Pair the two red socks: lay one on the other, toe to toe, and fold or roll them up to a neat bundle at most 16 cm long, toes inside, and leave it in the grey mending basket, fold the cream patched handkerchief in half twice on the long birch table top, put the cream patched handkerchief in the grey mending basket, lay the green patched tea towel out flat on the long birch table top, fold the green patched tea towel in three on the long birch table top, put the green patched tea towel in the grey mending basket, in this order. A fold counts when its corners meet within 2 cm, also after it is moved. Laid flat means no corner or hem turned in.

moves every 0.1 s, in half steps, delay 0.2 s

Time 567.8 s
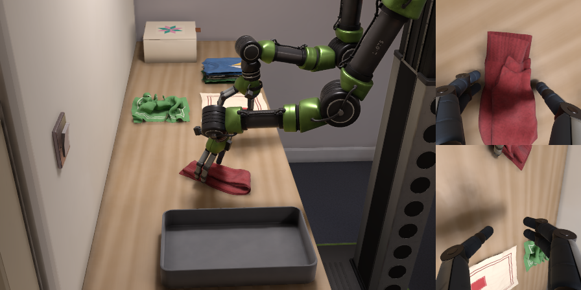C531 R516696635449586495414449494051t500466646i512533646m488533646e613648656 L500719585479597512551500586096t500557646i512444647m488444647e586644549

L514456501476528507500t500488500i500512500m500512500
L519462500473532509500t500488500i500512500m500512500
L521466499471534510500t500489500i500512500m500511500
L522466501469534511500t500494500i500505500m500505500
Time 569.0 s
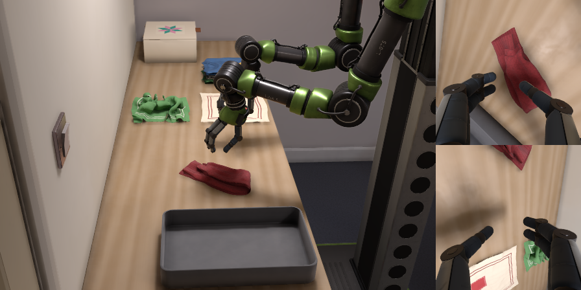C531 R516696635449586495414449494051t500466646i512533646m488533646e613648656 L508699584463592485581539544041t500529645i512470646m488470646e594646553

L503498501498502501500
hold
hold
L501512495500504500500
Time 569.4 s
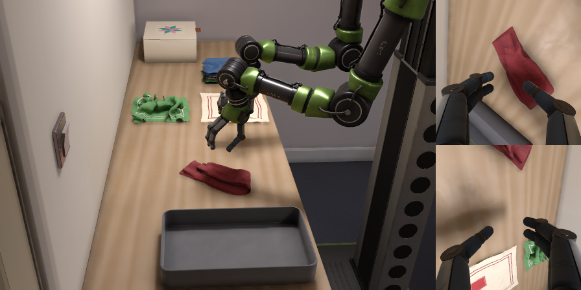C531 R516696635449586495414449494051t500466646i512533646m488533646e613648656 L508698585461591483583542537049t500534646i512468647m488468647e595646554

L501526490500510500500
L500552481500518500500
L500572477500526500500
L499582475500526500500
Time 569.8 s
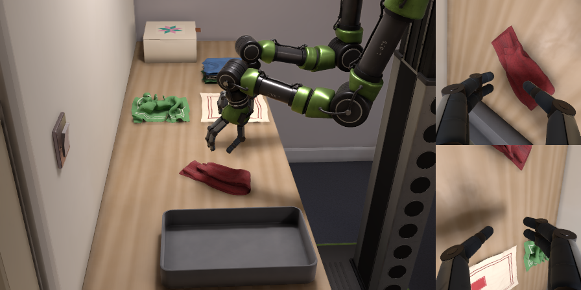C531 R516696635449586495414449494051t500466646i512533646m488533646e613648656 L508699584461591484583542535049t500534646i512468647m488468647e595646553

L500576477500524500500
L501558486500516500500
L502538492
L508518498498504501500
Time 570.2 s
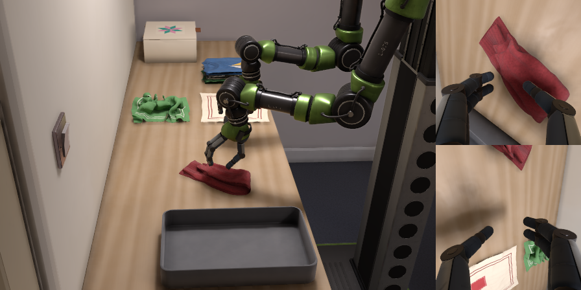C531 R516696635449586495414449494051t500466646i512533646m488533646e613648656 L508712580459591489588542523049t500534646i512468647m488467647e596646552

L517506501
L541502506500504500500
L564500511500506500500t500501500
L588498515500508500500
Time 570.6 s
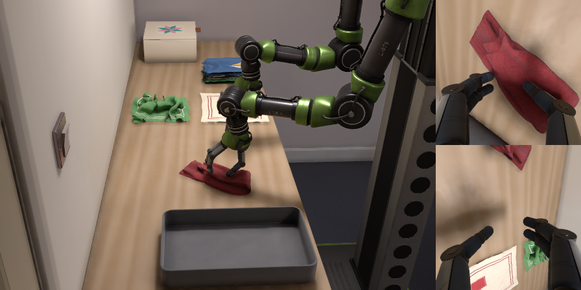C531 R516696635449586495414449494051t500466646i512533646m488533646e613648656 L509717579458590491588543519049t500533646i512468647m488467647e597646552

L602498516500510500500
L608500517500510500500t500502500
L608500517500510500500
L609500519500510500500
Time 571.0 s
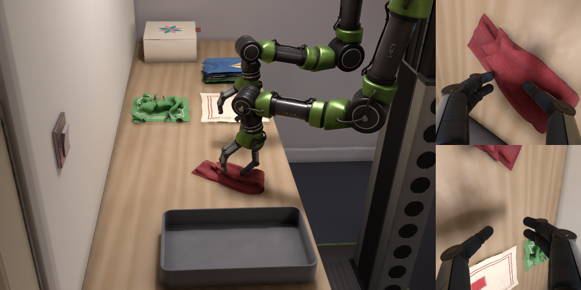C531 R516696635449586495414449494051t500466646i512533646m488533646e613648656 L521717582458591492589542516049t500533646i512468647m488467647e607648548

L608500517500510500500
L598500516500508500500
L584498513502508499500t500499500
L557492510
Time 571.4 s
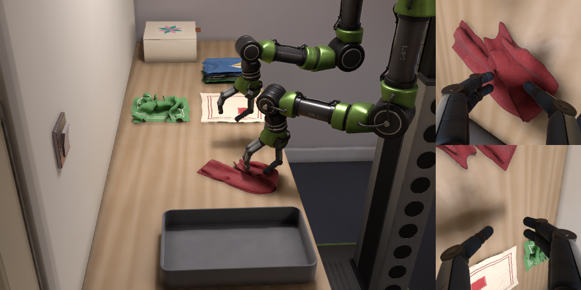C531 R516696635449586495414449494051t500466646i512533646m488533646e613648656 L540717585458590495590543510050t500535646i512468647m488467647e621648542

L535484505
L519472500499502503500
L517462497499500505500t500504500i500496500m500496500
L530464487498500515500t500512500i500488500m500488500
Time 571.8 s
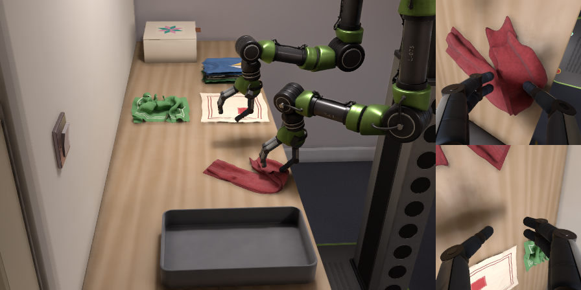C531 R516696635449586495414449494051t500466646i512533646m488533646e613648656 L551716587458591497590542507049t500534646i512468647m488467647e627648536

L546474480499500526500t500514500i500486500m500486500
L566488470498500536500
L574496468497500541500
L577508469498500543500
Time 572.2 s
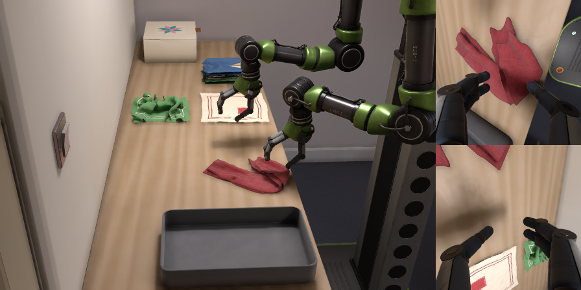C531 R516696635449586495414449494051t500466646i512533646m488533646e613648656 L555711585451587496587549507067t500543646i512459647m488459647e632646530

L574520475498502543500
L561526485500502535500
L543526493499502526500
L522518498
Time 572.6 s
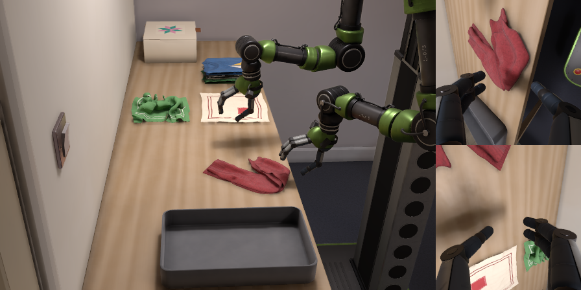C531 R517696635449586495414449494051t500466646i512533646m488533646e613648656 L567711580431572494572569506077t500548646i512453647m488453647e637640511

L512510500
hold
hold
hold
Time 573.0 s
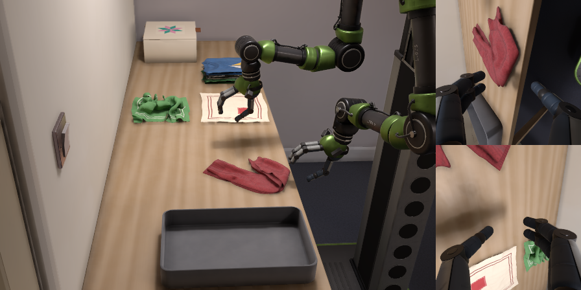C531 R516696635449586495414449494051t500466646i512533646m488533646e613648656 L572714579423564494564577505077t500548646i512453647m488453647e629638504

hold
R497502488497496499500 L491496505502502496500t500492500i500508500m500508500
R493506472496488498500 L481488507504506491500t500488500i500511500m500512500
R483512447494476494500 L462478513507514484500t500488500i500511500m500512500
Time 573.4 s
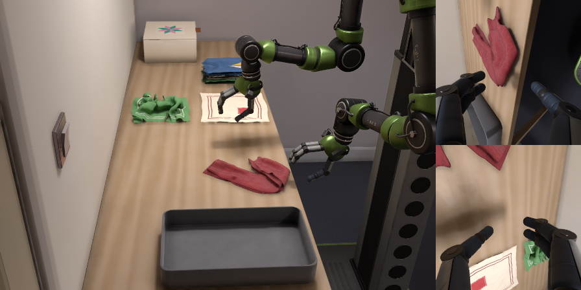C531 R516696635449586495414449494051t500466646i512533646m488533646e613648656 L573714579423564494564577505077t500548646i512453647m488453647e629638504

R477516425492466491500 L446470518512520477500t500497500i500502500m500502500
R472520410489458490500 L433464524514524473500t500488498i500509499m500509499
R470522402488456488500 L426460525516526472500t500497499i500503499m500503499
R467524401487454489500 L425462526516528472500t500488497i500510498m500510498
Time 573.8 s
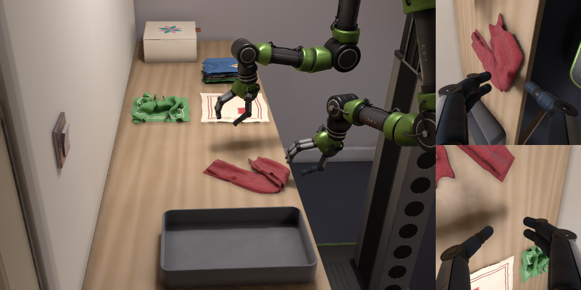C531 R514698628453587487414451486051t500466646i512533646m488533646e608649655 L567712581429570501570571503056t500537646i512463647m488464647e638639509

R468524403487454489500 L426468525516526472500t500503501i500500501m500499500
R475528410487454489500 L434484525515524475500i500499501
R483530420488454488500 L442502527513520478500i500497501
R489534427488454488500 L450518530513518483500
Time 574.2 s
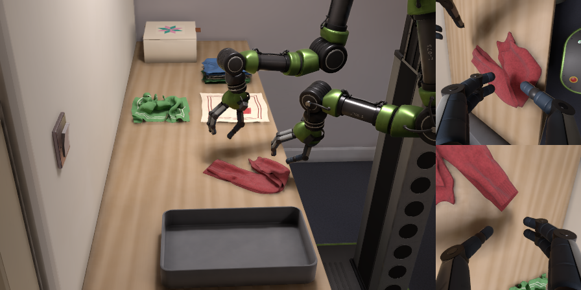C531 R509702610464588470417455467051t500466646i512533646m488533646e595647650 L555706586443580518582558498041t500528644i512470646m488471645e642643526

R494534431487456489500 L456528531512516486500
R495538433487456489500 L459534529511514487500
R494540439488460491500 L461538528511514487500
R495542452490466492500 L469542523507510489500
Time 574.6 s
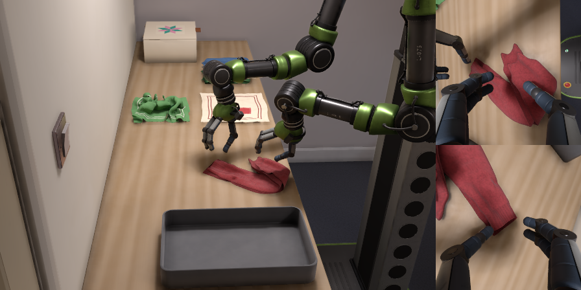C531 R506708597481588456426458448051t500466646i512533646m488533646e584645645 L546708591456584531587548492049t500534646i512467647m488467646e632647536

R498542466492476495500 L478544518507508491500
R500536481495486496500 L490536511
R502526492 L496526505
hold
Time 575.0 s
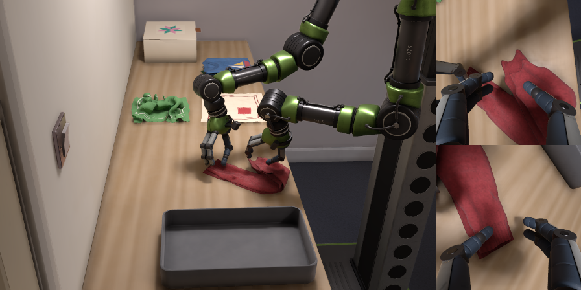C531 R505715587495585448436458436050t500466646i512533646m488533646e574641639 L540715595464585538590543489050t500534646i512467647m488467646e623648542

R503504501 L503506501
hold
hold
Rt500499500
